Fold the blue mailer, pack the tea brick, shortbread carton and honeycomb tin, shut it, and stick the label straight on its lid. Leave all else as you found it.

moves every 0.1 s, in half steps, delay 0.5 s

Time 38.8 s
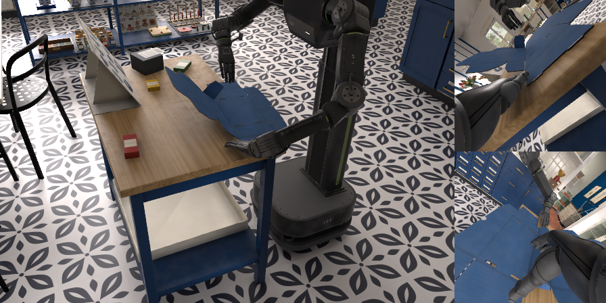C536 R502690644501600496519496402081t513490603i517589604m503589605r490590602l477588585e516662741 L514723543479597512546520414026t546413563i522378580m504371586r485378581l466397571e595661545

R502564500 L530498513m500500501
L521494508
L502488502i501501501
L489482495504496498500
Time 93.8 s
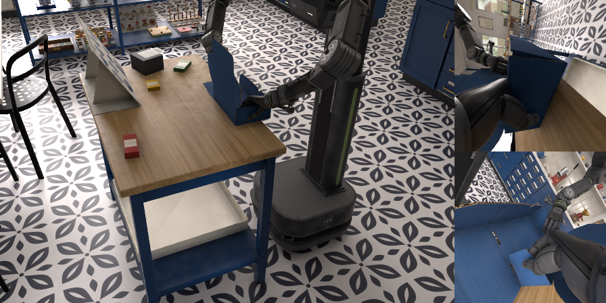C536 R496704647488597481563493423000t514536604i517546606m503543604r489538601l476541592e497626734 L518710597439577483539511408009t511472604i517450604m503450604r490451602l477450592e581625537

Lm500499501
Lt502500500
Rt497520491i499483492m500497499r501497498 L502496502499500506500t502504500i500495500m500495500r500495500l500495500
Rt500502500i500498500m500499500r500499500 L502484502495496505500t502511499i500490500m500490500r500491500l500491500
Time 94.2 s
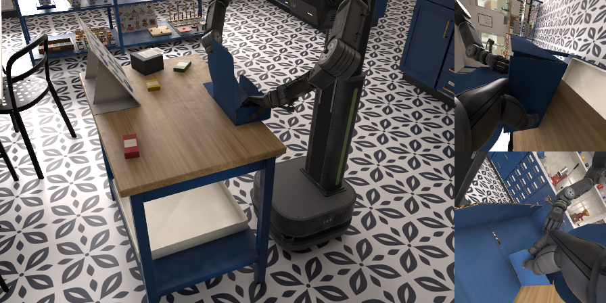C536 R495704647488597481563493423000t513536604i517546606m503543604r489539601l476541592e497626734 L519710597442579482541509409010t511472604i517449604m503449604r489450602l477449592e581625537

Rt500499500i500501500m500501500r500501500l500501500 L504474502493494505500t501514499i500489500m500489500r500491500l500490500
Rt500499500i500501500m500502500r500501500l500502500 L504466500489492505500t500508500r500492500l500492500
Rt499499499i500502499m500502499r500503500l500503500 L506454499494496503500t499503500
Rt499498499i500502499m500503499r500503500l500504500 L506432499504506500500t499499500
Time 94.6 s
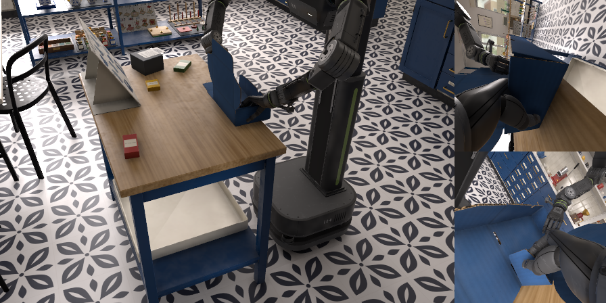C536 R495704647488597481563493423000t513536604i517546606m503543604r489539601l476541592e497626734 L518710597440578483539510409014t512475605i517448605m503448605r489448602l477446592e581625537

R502482502500504498500t499497499i500503499m500504499r500504500l500504500 L504422498518518496500
R502442502497514492500t499490500i500508500m500509501r500512500l500513500 L502432500528526497500
R499422510495520489500t499485500i500513500m500514501r500515500l500516500 L500452500532528496500
R495432529493520489500t500482500i500516500m500515501r500518500l500516500 L502472500530526496500
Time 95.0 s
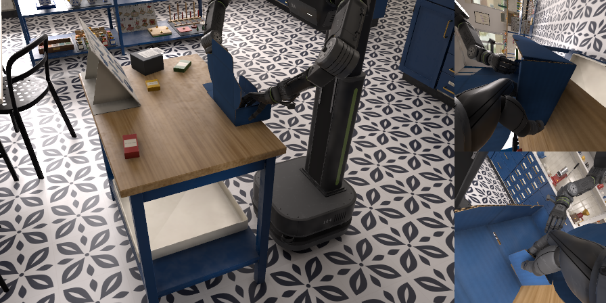C536 R495704647488598481563493423001t514533605i517549606m503545605r489540602l477543592e497626734 L518705597439576477542507410037t513486604i517437605m503437605r489437602l477435592e580623536

R493456545495518489500t500481500i500517500m501516500r501518501l500519500 L503486496524522495500
R491472558495518489500t500481500i500518500m501518500r500521501l500516499 L505494491519520494500
R487490578495520489500t500481500i500518500m500520500r501516501l500516497 L505496489523520493500
R484506599492524487500t500482499i500514499m500520500r500520499l500515493 L503494494532522494500
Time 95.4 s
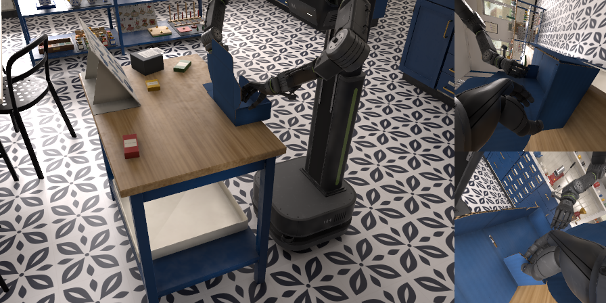C536 R495699647490598481560491420013t513528604i517554605m503551604r489548602l476551592e497624735 L519694597438578491534516407036t513485604i517437605m503436605r489436602l477434592e585615532

R485528611492526485500t500487499m500514500r500513499l500513494 L500492498538524495500
R487544612492528483500i500505499r500510499 L498490500542524495500
R491556610492528483500r500505500 L496490502542524495500
R493562610492528485500e538500532 L497492504541522491500
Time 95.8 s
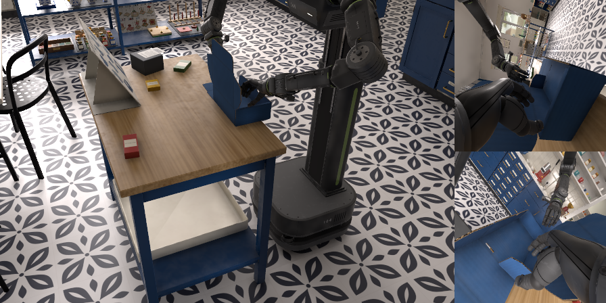C536 R494691654494597479550485415056t513505604i517576606m504572605r489572603l476574592e501619745 L519691598441580511522529407036t513485604i517437605m503436605r489436602l477434592e600625533

R495564609492528485500r500501500 L495494513536516484500e475540527
R495562605494528485500 L494496521525508477500
R497546577495522489500 L494498531507496473500
L492500535488488471500
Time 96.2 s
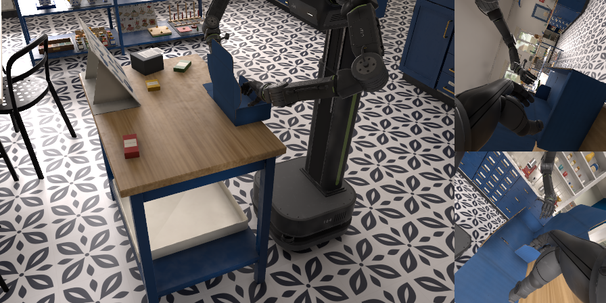C536 R491695672499597475534476409081t513490603i517588604m503589605r490588602l477587587e511617756 L519690598448577536510548413036t513485604i517437605m503436605r489436602l477434592e606635538

R502508514 L492502537476482471500
L492502535468480472500
L494504535467478474500
L494504533467480474500
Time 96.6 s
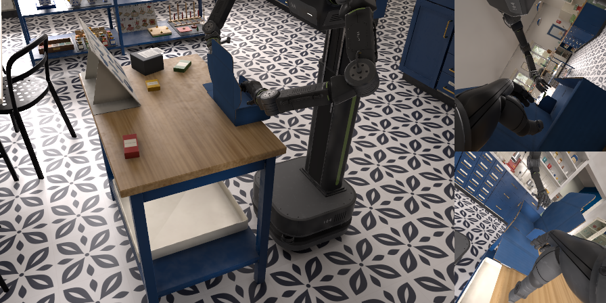C536 R490706690504595470517470406081t513489603i518589604m503590605r490590602l476587586e517618761 L519689601459573554509563423036t513485604i517437605m503436605r489436602l477434592e602641542

L494510531468480472500
L491516529468482472500e399432494
Re504506502 L491524527468484470500
L491536523466484470500
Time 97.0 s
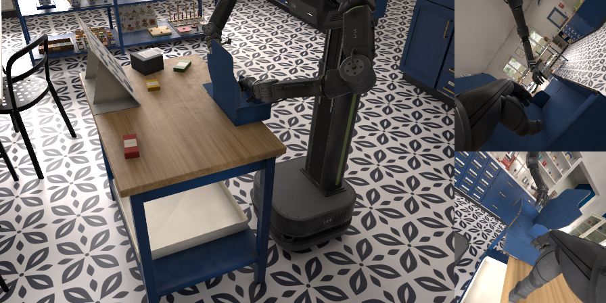C536 R490708693504595469513469406081t513489603i518589604m503590605r490590602l476587586e518619761 L517690607469586540527548417036t513485604i517437605m503436605r489436602l477434592e598638540

L492562519470484471500
R502498500 L495584513477482477500
L499572506484488486500
L500542502
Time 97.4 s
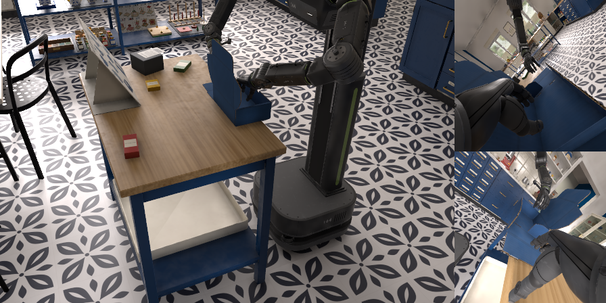C536 R490708693504595469513469406081t513489603i518589604m503590605r490590602l476587586e518618761 L516693611481596519542526413036t513485604i517437605m503436605r489436602l477434592e584627537

hold
hold
hold
hold
